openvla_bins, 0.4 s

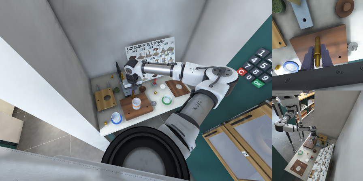R -21 9 726, 0 59 81, 94 -27 20, 17. Base. Head 9 54. Camera 1446, 0 -59 -81

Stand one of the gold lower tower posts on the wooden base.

128 129 129 128 128 128 70 128 128 128 128 128
